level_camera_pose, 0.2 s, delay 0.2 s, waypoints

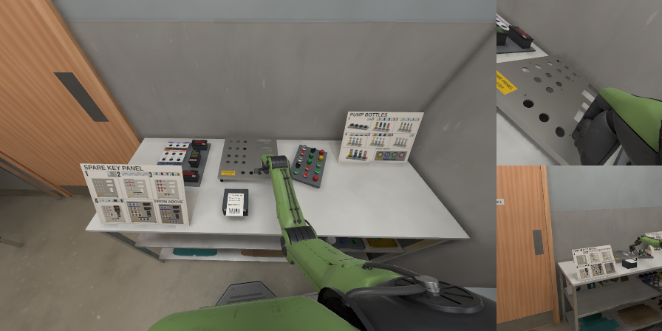R 84 668 535, -2 100 9, -11 -9 99, 0, tips 21 44 80, 17 48 125, 6 44 74, -10 40 66. Base. Camera 779, 0 76 65, 100 0 0
R521667384498600509489491599000t500500500i500500500m500500500r500500500 B500500500

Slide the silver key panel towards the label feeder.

R506670391500600501475499597000
